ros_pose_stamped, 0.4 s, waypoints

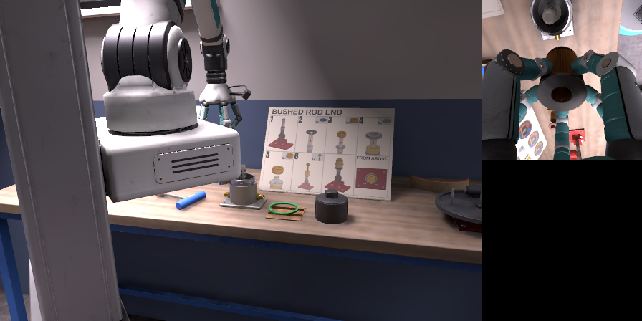R 377 437 1045, -1 0 -100, -94 34 1, 49, tips 0 -31 146, 31 -9 146, 19 26 146, -19 28 146, -31 -10 146. Camera -113 -629 1268, 45 86 -26, 88 -47 -4
pose: {position: {x: 0.3766, y: 0.4373, z: 1.0455}, orientation: {x: 0.573, y: -0.820, z: -0.004, w: 0.001}}
gripper: {position: 0.0492}
thumb: {thumb_x: 0.0000, thumb_y: -0.0315, thumb_z: 0.1461}
index: {index_x: 0.0306, index_y: -0.0094, index_z: 0.1463}
middle: {middle_x: 0.0191, middle_y: 0.0263, middle_z: 0.1460}
ring: {ring_x: -0.0191, ring_y: 0.0278, ring_z: 0.1459}
little: {little_x: -0.0307, little_y: -0.0099, little_z: 0.1455}

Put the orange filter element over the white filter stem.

pose: {position: {x: 0.4310, y: 0.3966, z: 1.0351}, orientation: {x: 0.586, y: -0.810, z: -0.001, w: -0.001}}
gripper: {position: 0.0345}
thumb: {thumb_x: 0.0000, thumb_y: -0.0026, thumb_z: 0.1301}
index: {index_x: -0.0085, index_y: 0.0011, index_z: 0.1212}
middle: {middle_x: -0.0036, middle_y: -0.0074, middle_z: 0.1211}
ring: {ring_x: 0.0037, ring_y: -0.0048, ring_z: 0.1224}
little: {little_x: 0.0054, little_y: 0.0018, little_z: 0.1223}
